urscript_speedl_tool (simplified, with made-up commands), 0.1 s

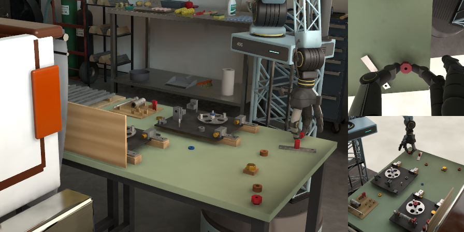R 484 640 1765, 0 100 0, 67 0 74, 24, tips 0 -25 175, 30 98 175, 0 22 177, -30 98 175. Base. Camera 674, 1 32 95, 100 -2 0

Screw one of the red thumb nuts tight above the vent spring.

speedl(in_tool([0.086, -0.030, -0.120, 0.00, 0.00, 0.00]), a=5)
rq_move(240)
set_thumb([0.000, 0.000, 0.000])
set_index([0.000, -0.025, 0.010])
set_middle([0.000, 0.000, 0.000])
set_ring([0.000, -0.004, 0.009])
set_base([0.000, 0.000, 0.00])
